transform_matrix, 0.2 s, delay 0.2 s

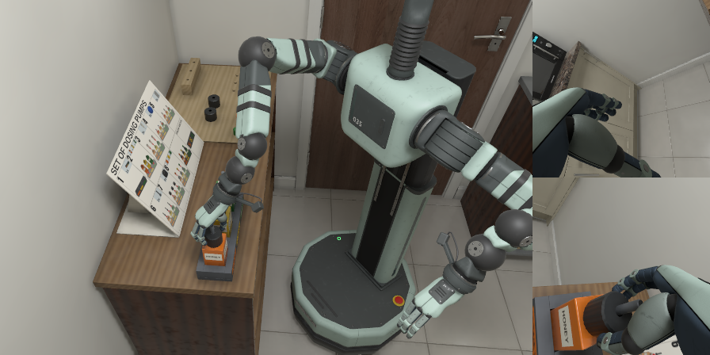R 593 -40 150, 0 -1 -100, 100 -2 0, 46, tips 6 10 104, 22 68 105, 6 70 106, -8 36 47. L 341 419 192, 1 1 -100, -100 5 -1, 81, tips 13 10 103, 18 -89 104, 3 -89 105, -11 -90 102. Base. Camera 849 584 1067, -38 -57 -73, -83 56 0
right matrix: 0.022 1.000 0.003 0.593 1.000 -0.022 -0.009 -0.040 -0.009 0.004 -1.000 0.150; gripper: 0.046; thumb: 0.006 0.010 0.104; index: 0.022 0.068 0.105; middle: 0.006 0.070 0.106; ring: -0.008 0.036 0.047
left matrix: -0.052 -0.999 0.008 0.341 -0.999 0.052 0.007 0.419 -0.007 -0.008 -1.000 0.192; gripper: 0.081; thumb: 0.013 0.010 0.103; index: 0.018 -0.089 0.104; middle: 0.003 -0.089 0.105; ring: -0.011 -0.090 0.102
base: 0.000 0.000 0.000

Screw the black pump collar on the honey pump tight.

right matrix: -0.323 0.946 0.005 0.594 0.946 0.323 0.000 -0.040 -0.001 0.004 -1.000 0.151; gripper: 0.043; thumb: 0.012 0.008 0.105; index: 0.020 0.064 0.105; middle: 0.005 0.062 0.105; ring: -0.008 0.034 0.056
left matrix: -0.052 -0.999 0.008 0.341 -0.999 0.052 0.006 0.419 -0.007 -0.008 -1.000 0.192
